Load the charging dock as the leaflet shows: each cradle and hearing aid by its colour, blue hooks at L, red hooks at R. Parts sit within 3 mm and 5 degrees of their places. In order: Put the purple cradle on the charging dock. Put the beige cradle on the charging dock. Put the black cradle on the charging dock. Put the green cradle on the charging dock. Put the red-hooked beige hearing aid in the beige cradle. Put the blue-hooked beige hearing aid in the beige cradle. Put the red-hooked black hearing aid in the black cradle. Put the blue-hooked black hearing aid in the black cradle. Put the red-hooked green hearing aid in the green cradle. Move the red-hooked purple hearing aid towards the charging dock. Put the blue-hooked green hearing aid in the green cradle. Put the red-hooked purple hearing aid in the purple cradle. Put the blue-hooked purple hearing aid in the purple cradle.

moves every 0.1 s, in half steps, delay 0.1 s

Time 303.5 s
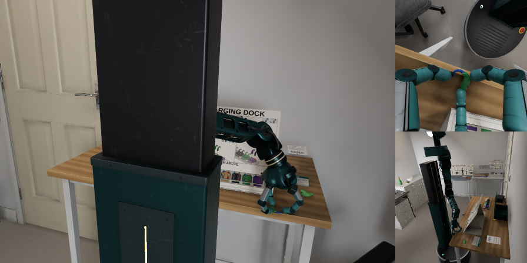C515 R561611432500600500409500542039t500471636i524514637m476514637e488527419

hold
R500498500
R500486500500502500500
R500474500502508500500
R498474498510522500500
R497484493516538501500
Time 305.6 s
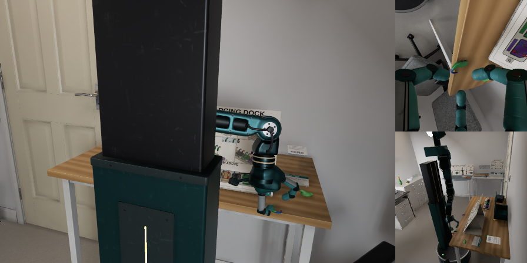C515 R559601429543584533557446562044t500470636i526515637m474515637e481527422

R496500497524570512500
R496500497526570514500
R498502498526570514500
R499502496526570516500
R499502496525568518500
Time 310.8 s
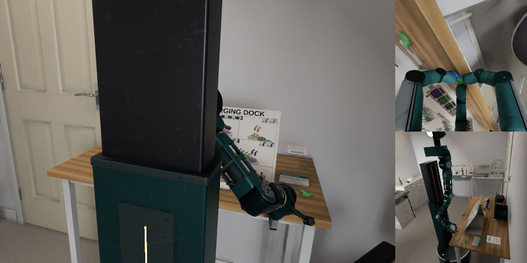C515 R559611432513571570408535482013t500483637i511506636m487507637e501528418

R500498500
R500494500m502498500
R500492500t500503498m501499500
R500490500
R503486507
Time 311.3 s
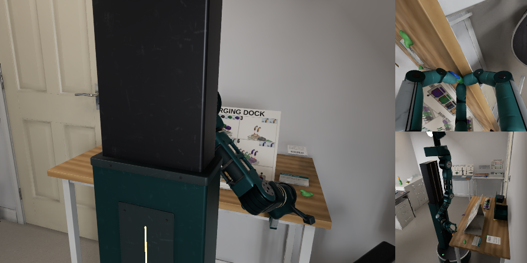C515 R559610432513571570408535482010t500484636i510506635m490506635e500528418

R504478513
R508464526498496500500
R510452536494488499500
R511440544484470497500
R511432544472454495500t500504498i498498499m501498500
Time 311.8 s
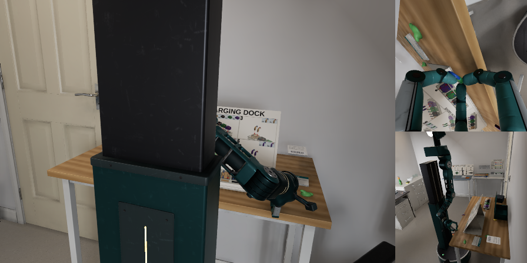C515 R560602437511572568409535477010t500484636i510506635m490506635e494528423

R511424546464446494500i497497498m501498499
R510418550459446491500t500504498i497497498m502498499
R509412554453450488500i497497498m502498499
R509404558450454484500i497497498m501498499
R508398562451464478500i497497498m501498499
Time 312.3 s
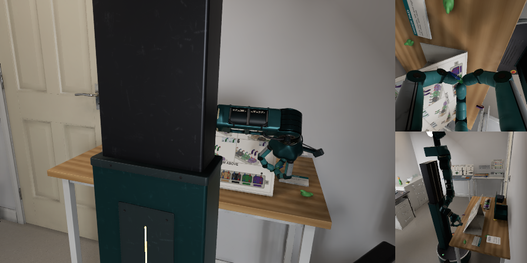C515 R562583449490592538432522430009t500485636i510506635m490506635e491528422

R506398564452476474500t500504497i497497498m501498499
R505394566456488470500i498497499m500499500
R507394568463498468500t500503498i499497499m499499500
R508396574469506465500i499497499m499499500
R507398582472512463500i499497499m499499500
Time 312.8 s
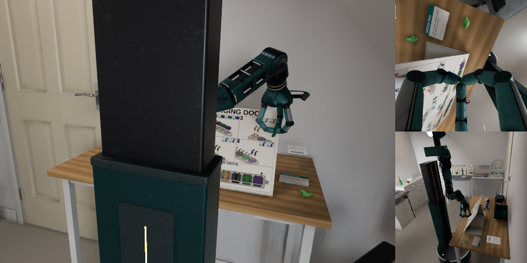C515 R565555464509599495450500414009t500485636i510506635m491505635e500528423

R508406588473514465500t500504498i498497499m500498500
R507420590473514467500t500504497i498496498m501498499
R504434584472512471500i498496498m500498500
R502446571474512475500i499497498m499499500
R501456555477510480500t500503498i499497499m499499501
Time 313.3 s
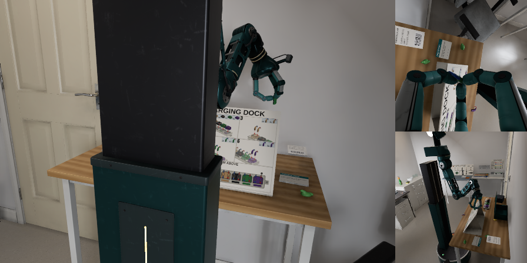C515 R568534484534589470440496420009t500485636i510506636m490506636e511523447

R499466540482506485500i499497499m499499501
R500480522489502492500t500502498i499498499m499499500
Rt500502499i499498499m501499498
Ri499498499
Ri499498499m500500499
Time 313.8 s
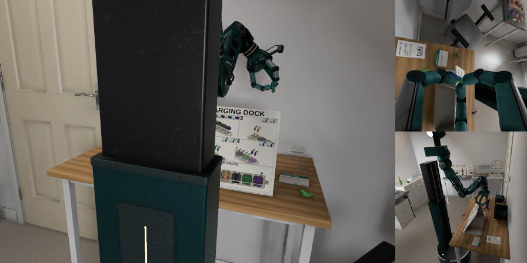C515 R568524495543578454435491425009t500485636i511506636m490506636e512518460

R500500500i499498499
Ri499498499
B500500501
B500500506
B500500513
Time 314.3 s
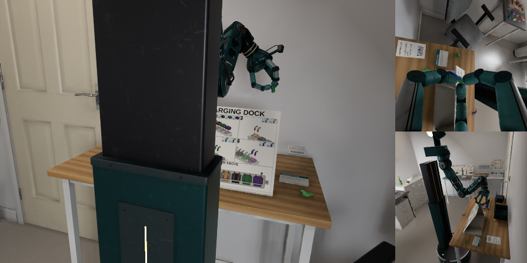C515 R568524495543578454435491425009t500485636i511506636m490506635e512518459

B500500520
B500500526
R498500502 B500500533
B500500539
B500500545
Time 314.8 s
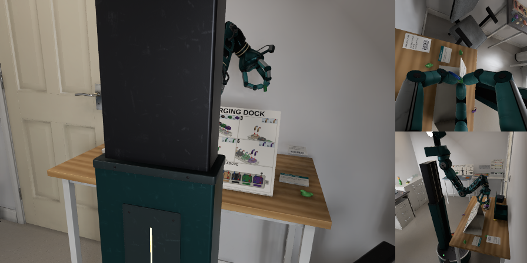C515 R561524501546578458441491420009t500485636i511506636m490506635e508518461

B500500550
B500500555
R498500499i499498500m501499500 B500500560
Ri499498500 B500500565
Ri499498499 B500500570
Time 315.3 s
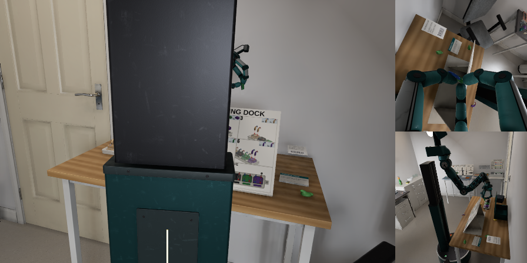C515 R541524513554578467457491410009t500485636i511506636m490506635e496518463

Ri499498499 B500500574
Ri499497498 B500500577
Ri498497499m501499499 B500500579
Rt500503498i498497499 B500500582
Ri498497499 B500500585
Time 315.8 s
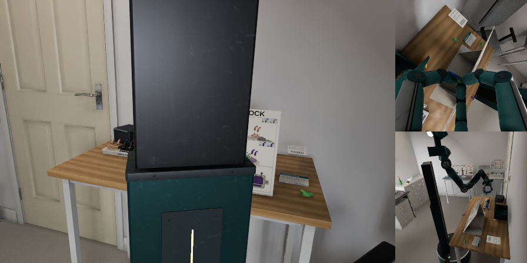C515 R509525522561578483483491402009t500485636i511506636m490506635e479518462

Ri498497499 B500500586
R497498500i498497498 B500500587
Ri499497498 B500500587
R500500500i499497498 B500500588
Ri499497499 B500500587
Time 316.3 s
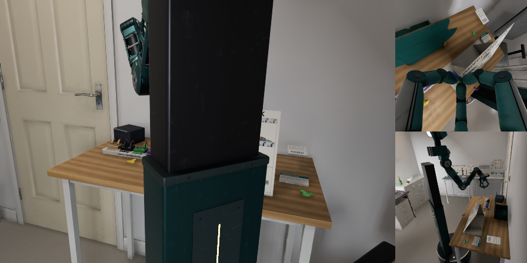C515 R470524522563578503515491402009t500485636i510506636m491505635e461518456

Ri499497499 B500500586
Ri499497499m501499499 B500500584
Ri499497499 B500500582
Ri499497499 B500500579
Ri499497499 B500500576
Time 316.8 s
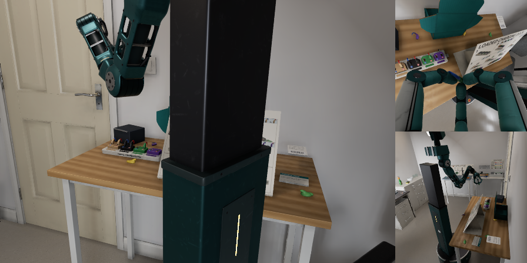C515 R434524510559578522545491411009t500485636i511506636m491505635e446518445

Ri499497499 B500500572
Ri499497499m501499499 B500500568
Ri499497499 B500500564
Ri499497499 B500500559
Ri499497499m501499499 B500500553
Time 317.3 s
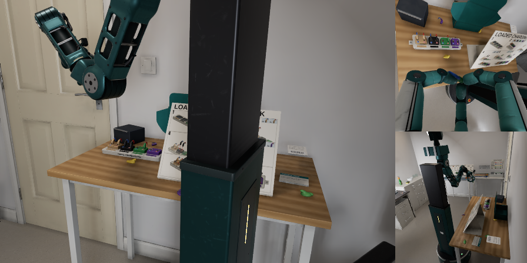C515 R408524492551578537566491426009t500485636i511506636m491505635e437518432

Ri499497499m501499499 B500500548
R502500502i499497499m501499499 B500500543
Ri499497499m501499499 B500500537
Ri499497498 B500500530
Ri499497498 B500500523
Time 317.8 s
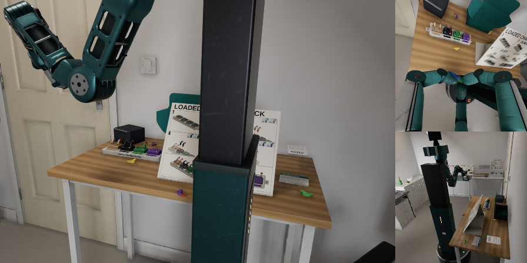C515 R394525477544578545578491438009t500485636i511506636m491505634e433518422

Ri499497498 B500500517
R501500502i499497499 B500500510
Ri499497499 B501500504
Ri499497499 B507500500
Ri499497499 B517500499
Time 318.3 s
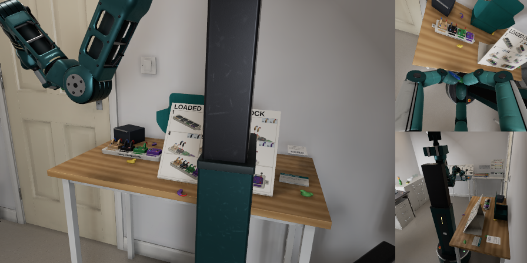C515 R391525472541578547581492443009t500485636i511506636m491505634e432518419

Ri499497499 B528500499
Ri499497499 B538500500
R489504501i498497499m501499499 B548500500
Ri499497499 B556500500
Ri499497499 B562500500
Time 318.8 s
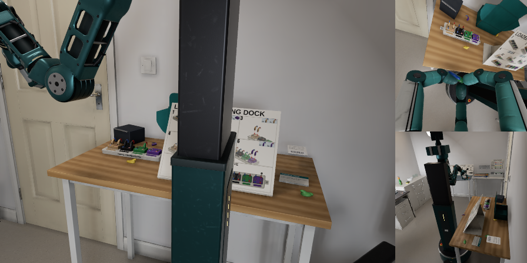C515 R375524475541578547582492443009t500485636i511506636m491505634e416518423

Ri499497499 B566500500
Ri498497499m500499500 B568500500
Ri498497499m500499500 B568500500
Ri498497498m500499500 B566500500
Ri498497498m500499500 B563500499
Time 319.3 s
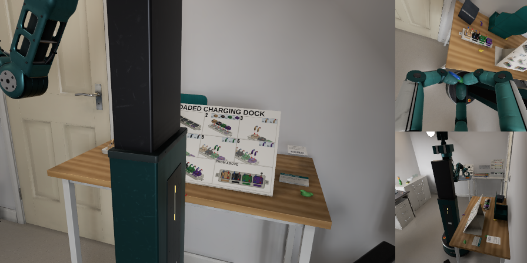C515 R341525483541578547581491443009t500485636i511506636m491505634e382518430

Ri498497498m500499500 B557500499
Ri499497499m500499500 B549500500
Ri499497499m500499500 B540500500
Ri499497499m500499500 B530500500
Ri499497498m500499499 B519500500
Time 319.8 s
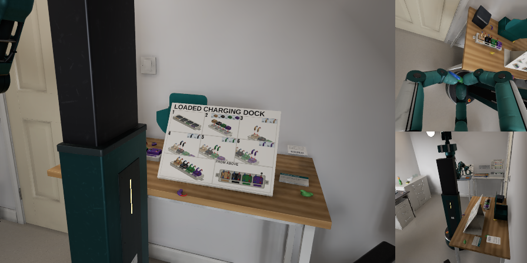C515 R313525490542578547581491443009t500485636i511506636m491505634e354518437

Ri499497498m500499499 B508500500
Ri499497498m500499499 B502500496
Ri499497499m500499500 B499500490
Ri499497499m500499500 B499500481
Ri499497499m500499500 B500500473
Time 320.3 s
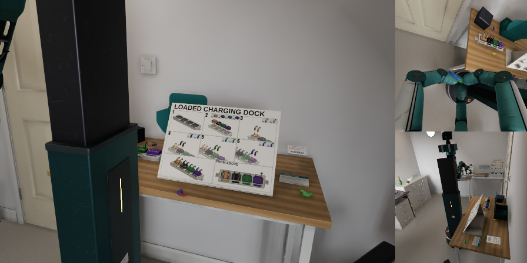C515 R310524492542578547581492442009t500485636i511506636m491505634e350518439

Ri498497499m500499500 B500500466
R497502503i498497499m500499500 B500500459
R502500502i498497499m500499500 B500500453
Ri498497498m500499500 B500500446
Ri498497498m500499500 B500500441
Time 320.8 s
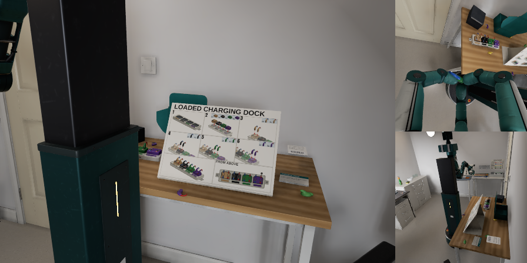C515 R319525505548578541572491431009t500485636i511506636m491505634e353518446

R502500500500502500500i498497498m500499500 B500500435
Ri499497499m500499500 B500500430
Ri499497499m500499500 B500500426
Ri499497499m500499500 B500500422
Ri498497498m500499500 B500500419
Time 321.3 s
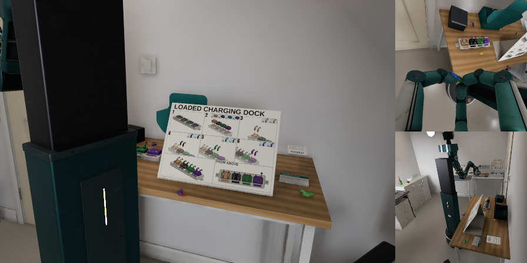C515 R342525524557578527553491416009t500485636i511506636m491505634e360518459

Ri498497498m500499500 B500500417
Ri498497498m500499500 B500500416
Ri499497499m500499500 B500500415
Ri499497499m500499500 B500500414
Ri499497499m500498500 B500500414
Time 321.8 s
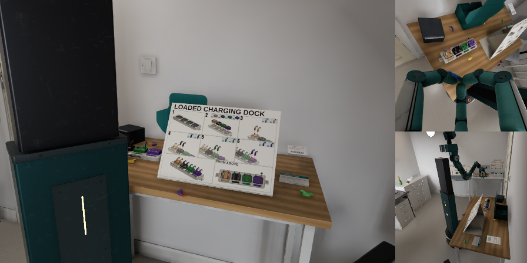C515 R376525539562578509525491404009t500485636i510506636m491505634e374518472

Ri498497498m500498500 B500500416
Ri498497498m500498500 B500500418
Ri498497499m500498500 B500500419
R500498500i499497499m500498500 B500500423
Ri499497499m500498500 B500500427
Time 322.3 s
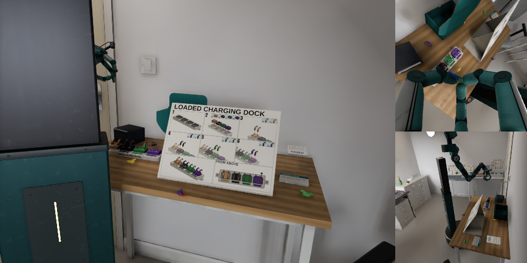C515 R414525543562578490494491401008t500485636i510506636m491505634e391518480

Ri498497498m500498500 B500500432
Ri498497498m500498500 B500500437
Ri498497498m500498499 B500500443
Ri498497498m500498499 B500500449
Ri498497498m500498499 B500500455
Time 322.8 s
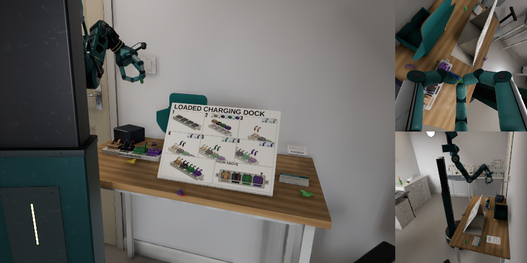C515 R443524538558578475470491405008t500485636i511506636m491505635e405518483

R497500501i499497499m500498500 B500500462
Ri499497499m500498500 B500500469
Ri499497499m500498500 B500500477
Ri498497498m500498499 B500500484
R497500501500498500500i498497498m500498499 B500500492
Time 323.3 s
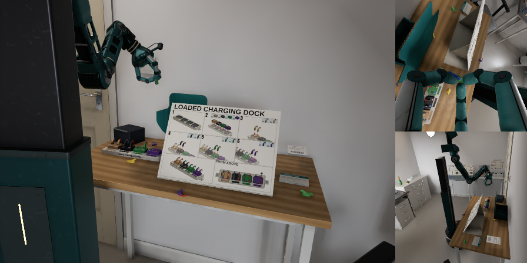C515 R458524532554578467458491410008t500485636i511506636m491505635e413518482

Ri498497498m500498499
Ri498497498m500498499
Ri499497499m500498500
Ri499497499m500498500
Ri499497499m500498500
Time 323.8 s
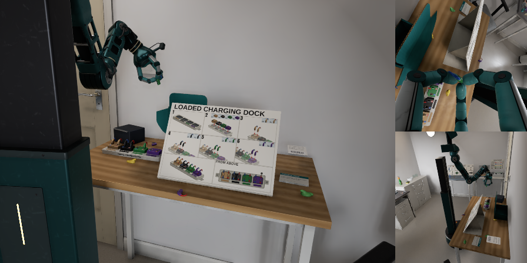C515 R459524532554578467457491410008t500485636i510506636m491505634e414518482

Ri498497498m500498499
Ri498497498m500498499
Ri498497498m500498499
Ri499497499m500498500
Ri499497499m500498500
